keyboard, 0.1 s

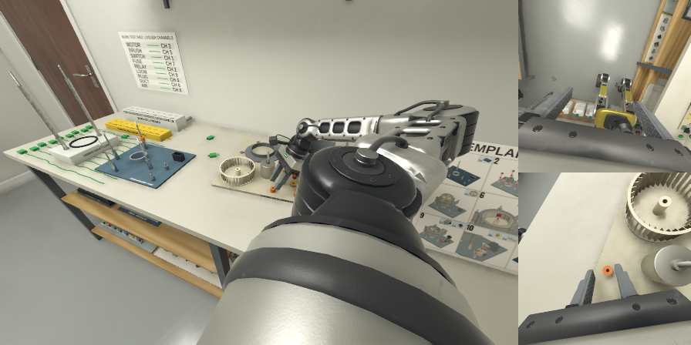R 58 425 490, -45 88 -13, -29 0 96, 36. L -304 41 -131, 0 100 0, 40 0 91, 110. Base. Head -66 38. Camera 483, 0 61 79, 100 0 0

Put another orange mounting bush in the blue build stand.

R> a2 f7 w1
